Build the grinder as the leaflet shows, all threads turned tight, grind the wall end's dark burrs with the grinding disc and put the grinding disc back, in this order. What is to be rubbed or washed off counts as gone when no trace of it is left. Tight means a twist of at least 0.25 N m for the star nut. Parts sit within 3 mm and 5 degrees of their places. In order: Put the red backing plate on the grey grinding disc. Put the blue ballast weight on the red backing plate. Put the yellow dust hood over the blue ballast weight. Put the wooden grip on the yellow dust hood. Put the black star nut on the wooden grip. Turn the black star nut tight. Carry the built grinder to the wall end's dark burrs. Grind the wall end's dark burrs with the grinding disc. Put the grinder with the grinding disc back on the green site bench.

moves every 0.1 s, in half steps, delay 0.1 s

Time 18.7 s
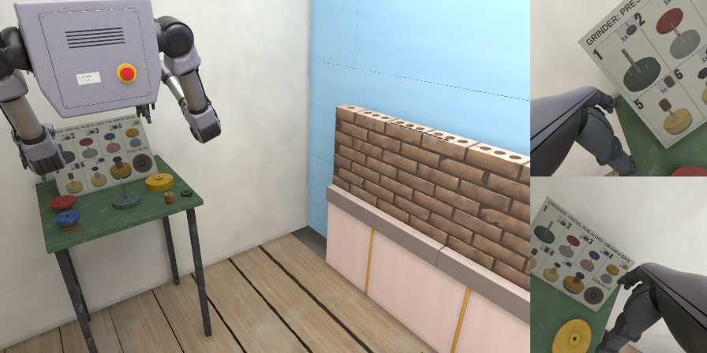C526 R372611628500600500446500584096t515488623i526605624m505606625r484606622l460602603e443606570 L269656595500600500554500416096t515512623i526395624m505394625r484394622l460398603e332605512

hold
L490498490500498500500
L472496476502494500500
L450492457504490500500
L433484439506486502500
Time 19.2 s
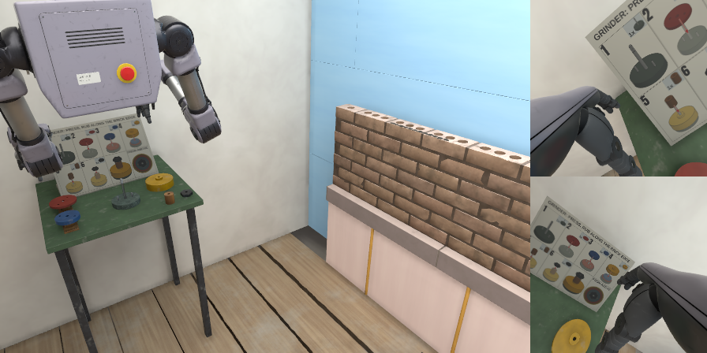C526 R372611628500600500446500584096t515488623i526605624m505606625r484606622l460602603e443606570 L265655592500600501556501417096t515512623i526395624m505394625r484394622l460398603e330606510

L427478431506486502500
L427472429506486502500
L429464429508486504500
L435458429508488504500
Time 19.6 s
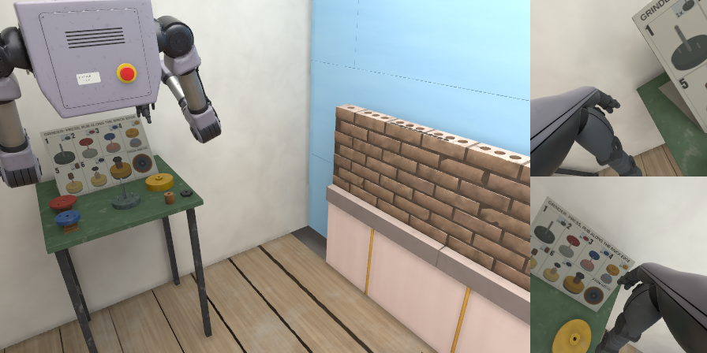C526 R372611628500600500446500584096t515488623i526605624m505606625r484606622l460602603e443606571 L248649577498600506565506424096t515512623i526395624m505394625r484394622l460398603e320609497

L441452431508492502500
L445442433508494504500
L453434435506494504500
L461426436506498502500
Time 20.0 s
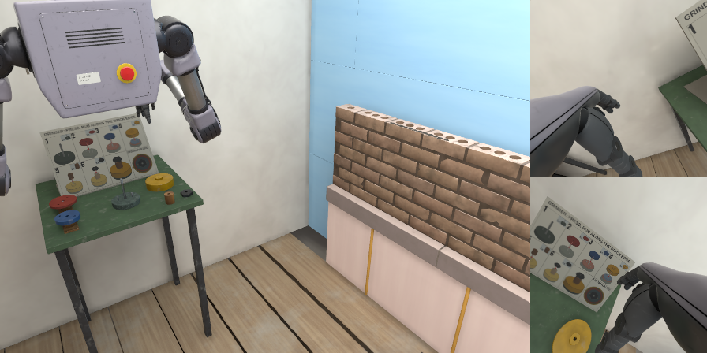C526 R371611628500600500446500584096t515488623i526605624m505606625r484606622l460602603e443606571 L236638562494599512569513429096t515512623i526395624m505394625r484394622l460398603e309607480

L473430448506500502500
L486444464504502502500
L496468482502502500500
L498486492
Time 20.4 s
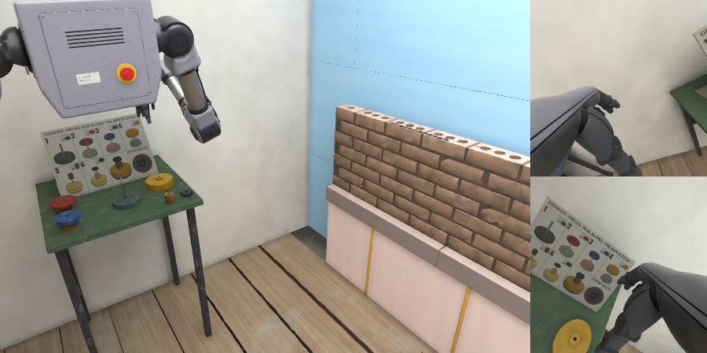C526 R372611627500600500446500584096t515488623i526605624m505606625r484606622l460602603e443606571 L231624552492598516569517429096t515512623i526395624m505394625r484394622l460398603e298601463

hold
hold
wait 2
Lr501511501l501502501
Lr504542494l505524507
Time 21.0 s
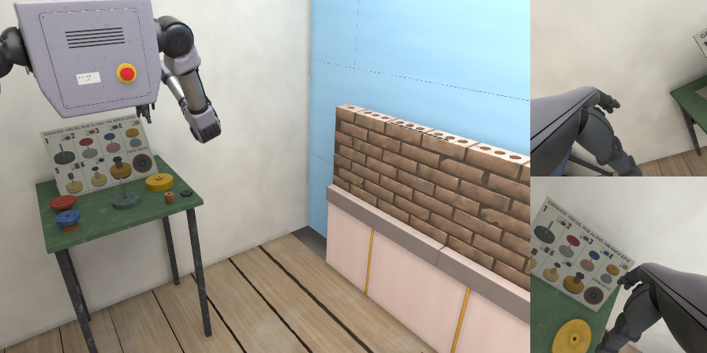C526 R372611628500600500446500584096t515488623i526605624m505606625r484606622l460602603e443606570 L231623551493598516569516429096t515512623i526395624m505394625r484394622l460398603e296599461

Lr505563467l511553495
Lr504552447l512561467
Lr501524456l507540454
Lr500504478l502511465
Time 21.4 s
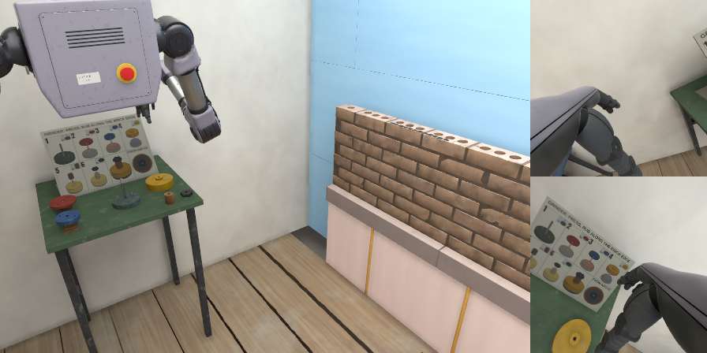C526 R372611627500600500446500584096t515488623i526605624m505606625r484606622l460602603e443606570 L231623551493598516569516429096t515512623i526395624m505394625r489460581l473460587e296599461

Lr500501493l499498484
Lr500500495l500499494
Ll500500496 B498498496
B491492485
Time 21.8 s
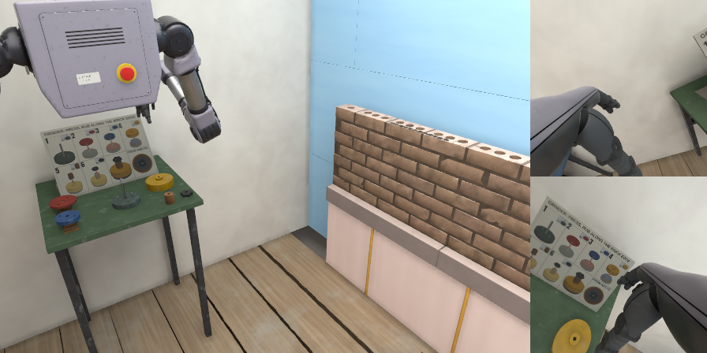C526 R372611628500600500446500584096t515488623i526605624m505606625r484606622l460602603e443606570 L231623551493598516569516429096t515512623i526395624m505394625r489461567l473462561e296599461

B483485471
B474478457
L504502500 B467473446
B462469437
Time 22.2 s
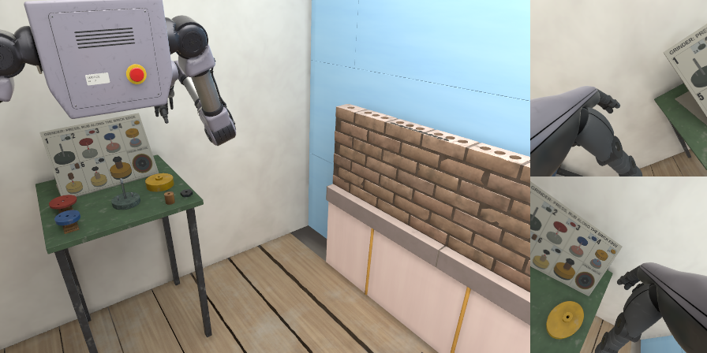C526 R395611626500600500455500589096t515488623i526605624m505606625r484606622l460602603e458606563 L247623564494598516561516423096t515512623i526395624m505394625r489460566l473462560e302599466

B459466432
B456464428
B457466430
B460468434
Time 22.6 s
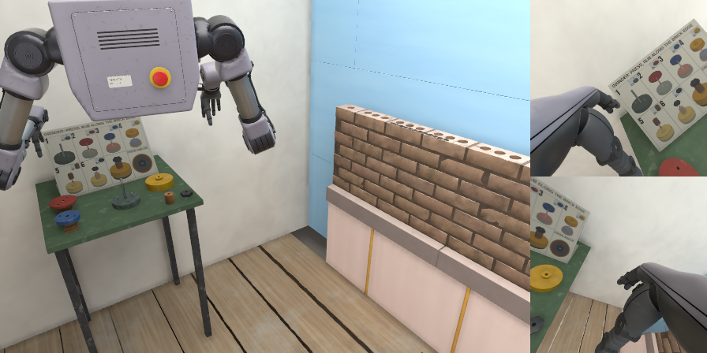C526 R451611611500600500477500597096t515488623i526605624m505606625r484606622l460602603e499606533 L293623586498599517541516410096t515512623i526395624m505394625r489460566l473462560e324600479

B464470439
B471475451
B478481463
B485488475
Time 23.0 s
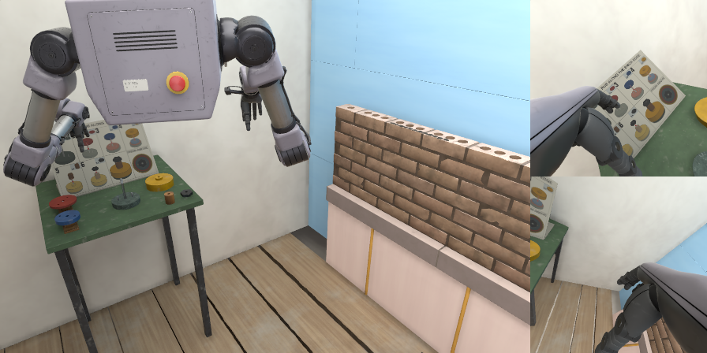C526 R482611596499600500492500600096t515488623i526605624m505606625r484606622l460602603e517606514 L322623594501599517528516405096t515512623i526395624m505394625r489460566l473462560e336600484

B494495489
hold
hold
hold
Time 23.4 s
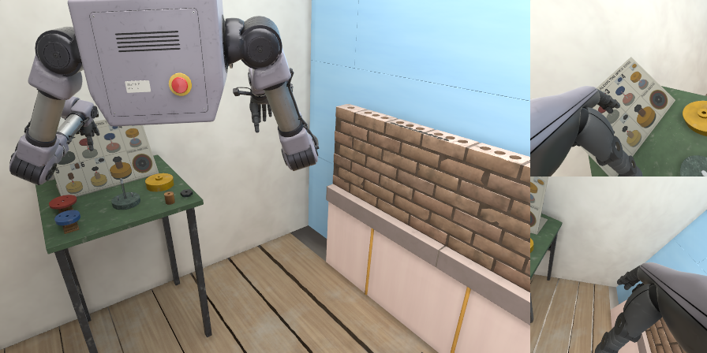C526 R488611592499600500495500600096t515488623i526605624m505606625r484606622l460602603e522606506 L328623596501598517525516404096t515512623i526395624m505394625r489460566l473462560e340599485

hold
hold
R504500498 L488514494498500500500
R508502496 L476530488496500500500
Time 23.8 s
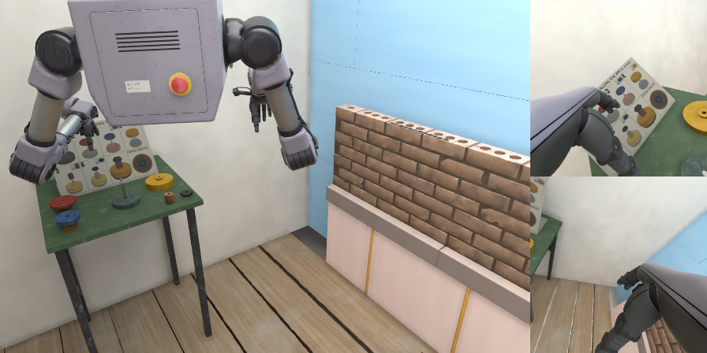C526 R488611592500600500495500600096t515488623i526605624m505606625r484606622l460602603e522606507 L328623596502599517525516404096t515512623i526395624m505394625r489460566l473462560e339599485

R512502492502502500500 L462546480494502500500
R516502492 L452558473494502502500
R516502490502502498500 L446566471492500502500
R516500490 L446568471492500502500
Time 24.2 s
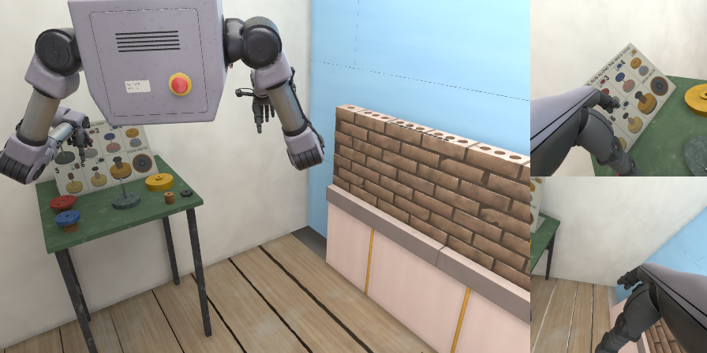C526 R491612590500600501496499600096t515488623i526605624m505606625r484606622l460602603e526605505 L318635590501599512524512404096t515512623i526395624m505394625r489460566l473462560e335597481

R516500492502502500500 L444568471492502500500
R516502490 L442570469490502500500
R514502488502500500500 L442568469492500502500
R516500488502500498500 L444568471492500502500
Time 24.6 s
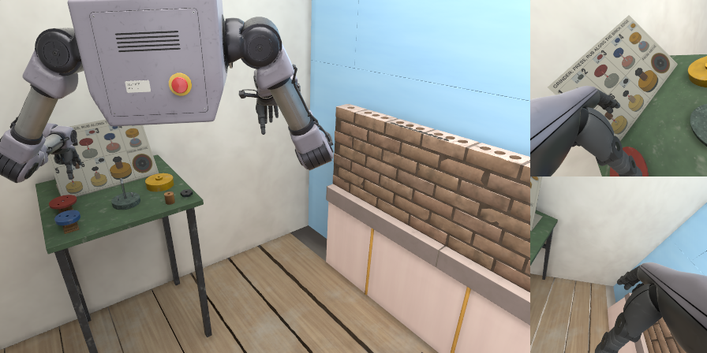C526 R494612588500600502497498600096t515488623i526605624m505606625r484606622l460602603e532603502 L306650584501600505522505403096t515512623i526395624m505394625r489460566l473462560e332594479

R516500488502500498500 L450564471492502502500
R514498490502500500500 L456554478494502502500
R512500490 L464540482
R508500492 L476528486
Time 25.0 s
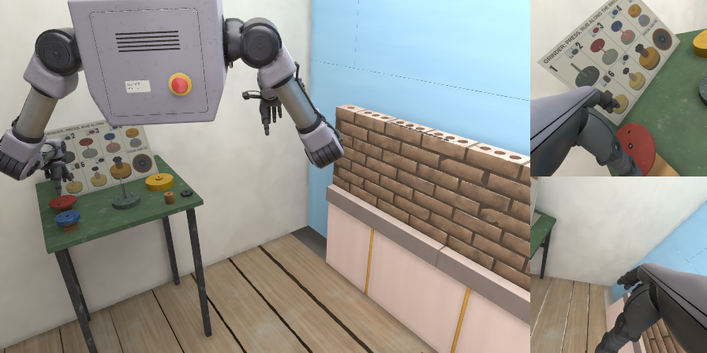C526 R498612586501600504497496600096t515488623i526605624m505606625r484606622l460602603e538600499 L295663578501600500521500402096t515512623i526395624m505394625r489460566l473462560e331594482

L486514492
hold
hold
hold
hold
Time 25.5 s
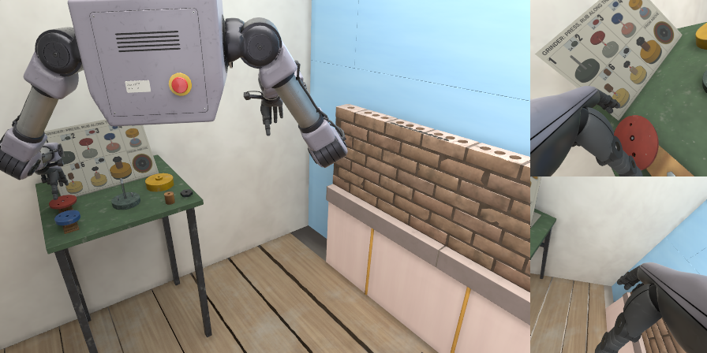C526 R498612585501600504497496600096t515488623i526605624m505606625r484606622l460602603e541599498 L293666576500600500522500402096t515512623i526395624m505394625r489460566l473462560e331594483

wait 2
L500518500
L500538500
R502500500 L502542502
L502536500
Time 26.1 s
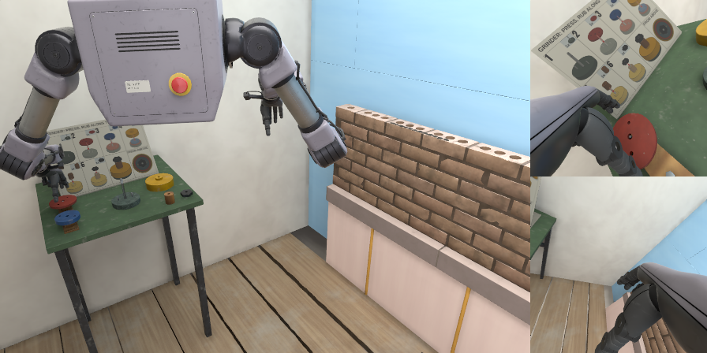C526 R498612585501600504497496600096t515488623i526605624m505606625r484606622l460602603e541599498 L293670576500600500521500402096t515512623i526395624m505394625r489460566l473462560e333595485

L500530500
L500526500
L500514500
hold
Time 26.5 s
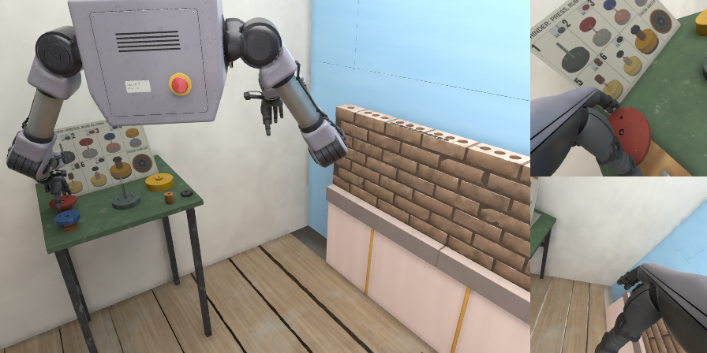C526 R499612585501600504497496600096t515488623i526605624m505606625r484606622l460602603e541599498 L293677577500600500522500402096t515512623i526395624m505394625r489460566l473462560e336597489

hold
Lt500497501i500503501m500503500
Lt500495501i500505501m500505500
Lm500505500
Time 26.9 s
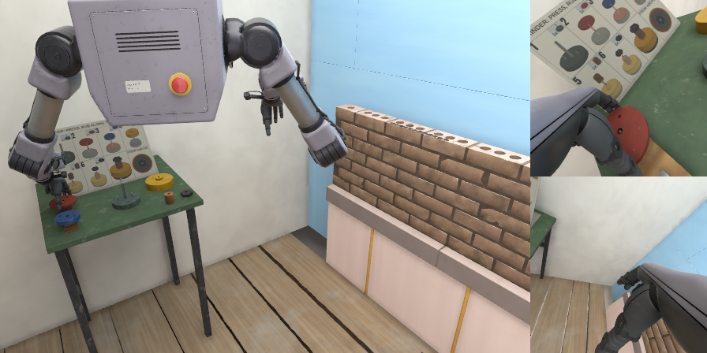C526 R499612585501600504497496600096t515488623i526605624m505606625r484606622l460602603e541599498 L293678576500600500522500402096t515511623i526396625m505395625r489460566l473462560e337597489

Lm500505500
Lt500493502i500503501m500502500
Lt500482504i499507502m500507501r500499498l500500498
Lt501471504i499512503m500511501r500500497
